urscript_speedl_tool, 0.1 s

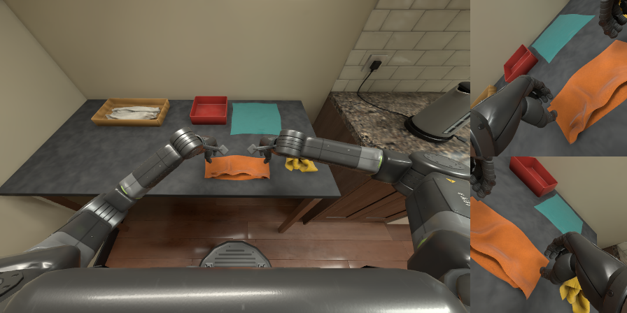R 121 524 393, 0 100 0, -15 0 99, 26, tips 15 26 124, 21 67 125, 4 68 125, -13 68 121, -27 69 109. L -99 527 398, 0 100 0, -22 0 -98, 26, tips 15 -27 124, 21 -67 125, 4 -67 125, -13 -68 122, -27 -69 110. Base. Head 0 53. Camera 593, 0 80 60, 100 0 0

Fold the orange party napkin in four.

speedl(in_tool([0.017, 0.009, 0.086, 0.08, -0.03, -0.02]), a=5) # right
rq_move(185) # right
set_thumb([0.000, 0.000, 0.000]) # right
set_index([0.000, 0.000, 0.000]) # right
set_middle([0.000, 0.000, 0.000]) # right
set_ring([0.000, 0.000, 0.000]) # right
set_little([0.000, 0.000, 0.000]) # right
speedl(in_tool([0.008, -0.015, 0.082, -0.01, -0.04, -0.15]), a=5) # left
rq_move(187) # left
set_thumb([0.000, 0.000, 0.000]) # left
set_index([0.000, 0.000, 0.000]) # left
set_middle([0.000, 0.000, 0.000]) # left
set_ring([0.000, 0.000, 0.000]) # left
set_little([0.000, 0.000, 0.000]) # left
set_base([0.000, 0.000, 0.00])
set_head([0.00, 0.00])
